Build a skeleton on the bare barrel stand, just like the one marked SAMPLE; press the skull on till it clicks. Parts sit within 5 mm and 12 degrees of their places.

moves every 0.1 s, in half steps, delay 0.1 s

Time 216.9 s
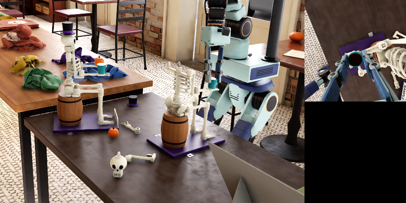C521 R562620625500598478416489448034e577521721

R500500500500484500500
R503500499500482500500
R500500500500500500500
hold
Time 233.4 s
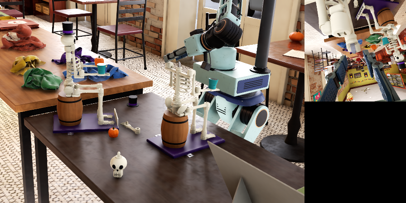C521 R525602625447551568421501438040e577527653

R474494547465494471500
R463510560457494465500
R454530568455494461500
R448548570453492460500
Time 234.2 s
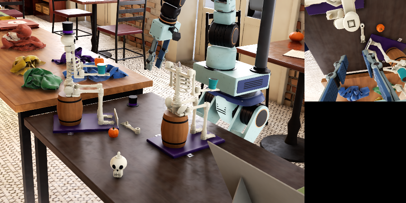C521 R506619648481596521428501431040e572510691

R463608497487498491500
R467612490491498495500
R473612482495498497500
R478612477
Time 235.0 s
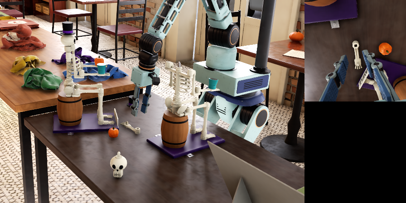C521 R495665643488598513429501429040e548526668

R504528493e490516484
Re498504495
hold
hold
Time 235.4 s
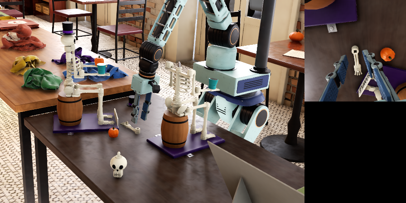C521 R496670641488598513429500429040e546530663

R495520504498498499500
R490540506498496499500
R489550508500496500500
R493550505500496500500
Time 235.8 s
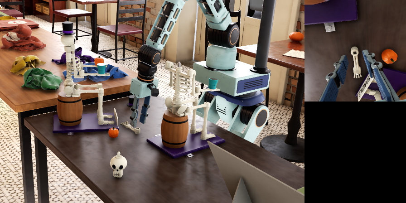C521 R494675642488599512431500428040e543532662

R495538504
R496526503
R498512504
R499504502
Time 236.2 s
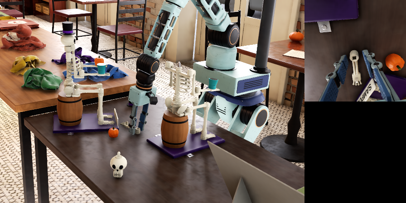C521 R493683643488599511432500427040e539537659

hold
R500500500500500500460
hold
hold
hold
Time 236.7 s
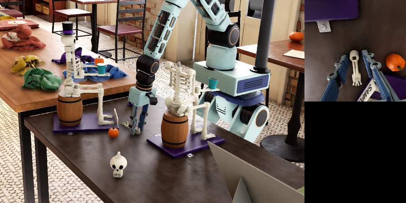C521 R493683643488599511432500427032e538537659

hold
hold
hold
hold
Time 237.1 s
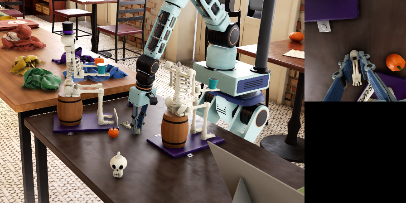C521 R493683643488599511432500427020e538537659

R500478500
R502454501500504500500
R508426506498518499500
R514410512498534499500e549448536
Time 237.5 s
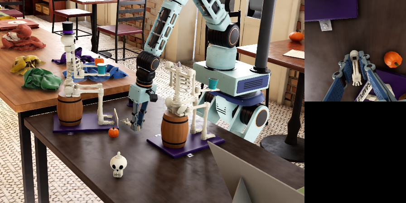C521 R493678643488599511431500428020e540534661

R524400519499550497500
R535396524499564497500
R540402523499568497500
R541408516499568497500
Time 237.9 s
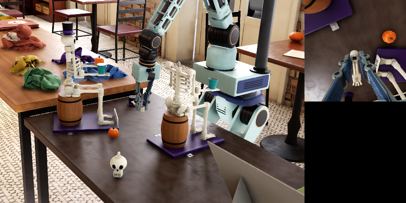C521 R498657647492599513410499457020e552522671

R541412508499568497500
R540412500499570497500
R542410492499570497500
R546408485498570499500
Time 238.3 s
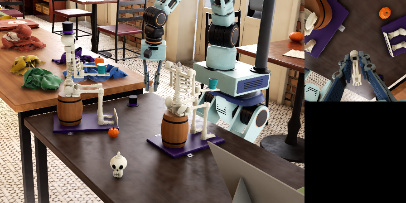C521 R507637650500599512400499506020e564514682

R548410482498564499500
R548412477498556499500
R542430474499542497500
R537448476501530498500
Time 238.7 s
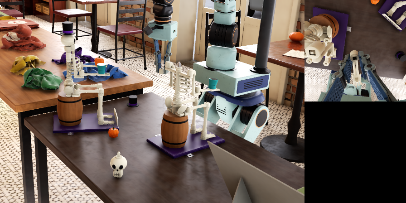C521 R517618646505600509414500551020e573510693

R527480482501516498500
R514506489500506500500
R505512494
hold
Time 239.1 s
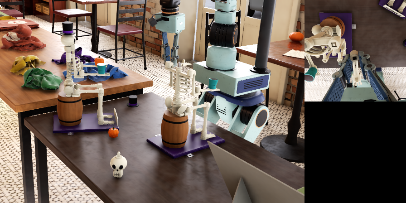C521 R523612642506599508422500563020e575509696

hold
hold
R513504488
R526508480501500498500
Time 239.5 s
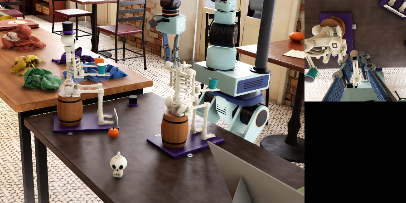C521 R524613642506599508423500563020e575509695

R531516475
R524522479
R514522487
R505520494
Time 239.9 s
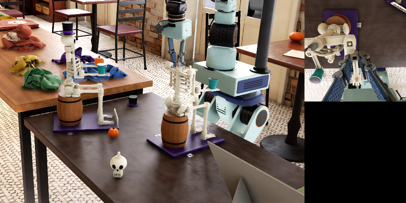C521 R529616637507599509423500563020e575509693

R501512498
hold
hold
hold
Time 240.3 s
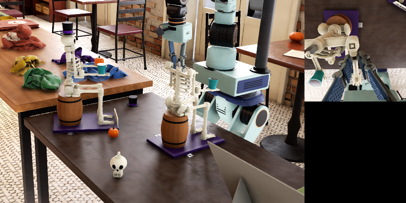C521 R530618637507599508423500563020e575510692

R500500500
R500502500
R500506500
R500508500
R501506498
R501506498
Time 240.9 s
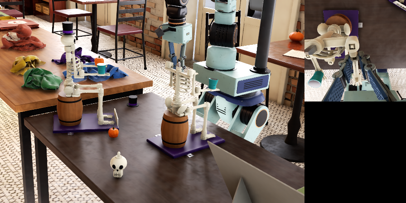C521 R530619637507599508423500563020e574510691

R500508500
R498508499
R498510499
R500510500
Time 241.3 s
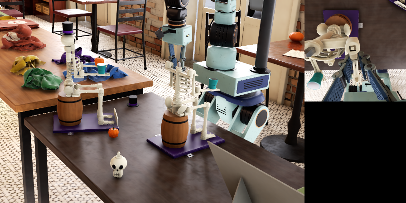C521 R530621636507599508423500563020e574510690

R500510500
R500510500
R500510500
R500510500
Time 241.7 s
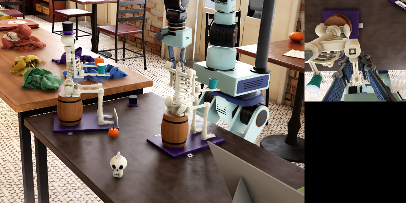C521 R530623636507599508423500563020e573510689

R500510500
hold
hold
hold
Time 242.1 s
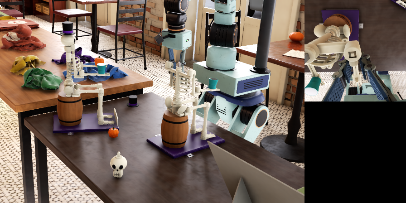C521 R530625636507599508423500563020e573510688

R500500500500500500510
hold
hold
hold
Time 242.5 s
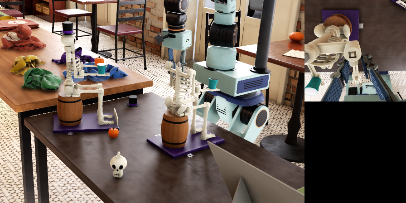C521 R530625636507599508423500563030e573510688

hold
hold
R498480499
R498456499500500500493
R502434496500498500500
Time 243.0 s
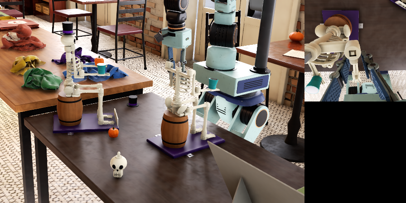C521 R529622636507599508423500563030e573510689

R506420492499494502491
R511408479496490503500
R514406464496490503500
R502424452496490503500
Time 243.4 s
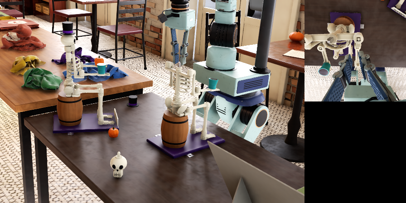C521 R531604633505600506420500559019e577509696

R484446444496488503500
R453484447496488503500
R427514449495486502500
R412540453492484503500
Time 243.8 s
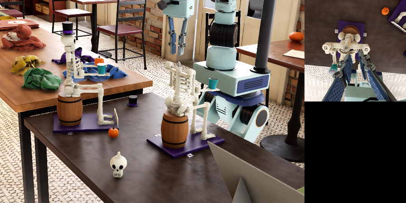C521 R525595622502600504415500552019e575510691

R407554453491484504500e461526431
R411564445490482506500
R418570436490480506500
R427568431490482506500
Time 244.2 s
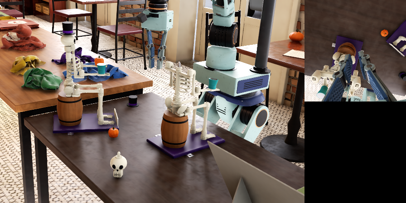C521 R506607611500600499409501541019e566515676

R435570424490482506500
R445570418489482503500
R448570413489482503500
R452572410489482503500
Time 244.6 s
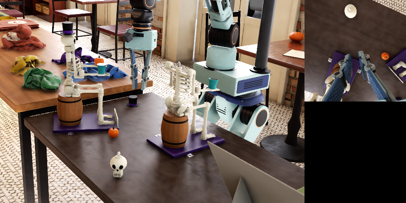C521 R493621594499600492404501528019e554526662

R460572407489484503500
R464574408489484503500
R468576409491486504500
R474576419492488503500
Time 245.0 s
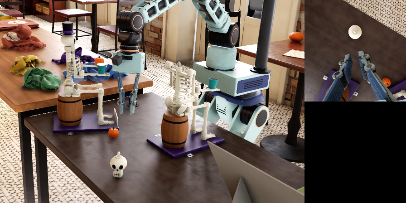C521 R485637575499599486401501516019e543543649

R480572429492492503500
R486560452495496502500
R493548470
R497528485497498501500
